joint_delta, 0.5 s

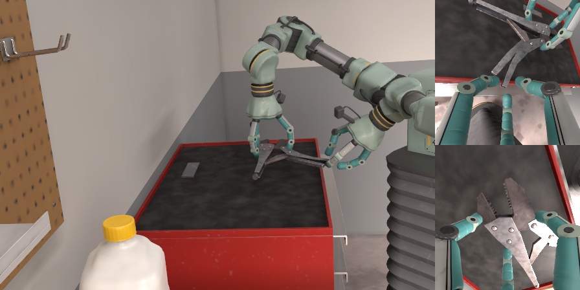R joints -17 119 22 118 -95 99 110, 359 -404 1046, -4 -3 -100, 27 96 -4, 88, tips 0 -55 148, 53 29 146, -36 21 147. L joints 99 0 -85 130 -146 82 18, 311 -205 1040, 27 -67 -69, -23 -74 63, 33, tips 0 24 146, 21 -12 146, -21 -12 146. Torso joints 324. Camera 1328 678 1499, -57 -77 -29, -79 61 -8

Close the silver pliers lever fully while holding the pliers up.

R504499500499503503497485t502513500i456473488m522506495 L497496498484502493492483t500490500i492504500m508505500
